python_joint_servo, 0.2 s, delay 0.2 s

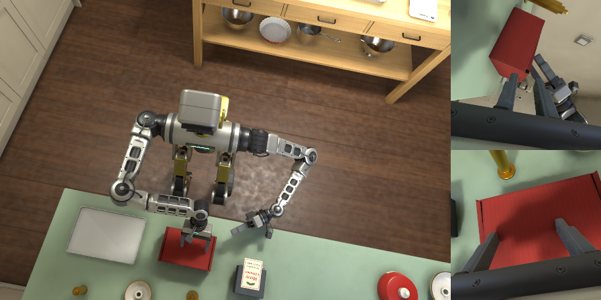R joints 97 8 -100 101 -120 84 100, 474 36 107, 57 -3 -82, -5 -100 0, 90. L joints -20 58 -1 120 -43 31 12, 393 192 88, 55 -83 -10, 18 0 98, 26. Torso joints 340. Base. Camera 561 74 1428, -37 2 -93, -13 99 8
right.servo_j([1.693, 0.134, -1.746, 1.759, -2.090, 1.473, 1.743])
right.gripper.move(0.090)
left.servo_j([-0.349, 1.011, -0.016, 2.094, -0.752, 0.544, 0.209])
left.gripper.move(0.026)
torso.move(0.340)
base.move(0.000, 0.000, 0.000)

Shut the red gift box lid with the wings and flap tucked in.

right.servo_j([1.677, 0.123, -1.787, 1.786, -2.171, 1.474, 1.804])
left.servo_j([-0.250, 0.869, 0.094, 1.790, -0.690, 0.777, -0.012])
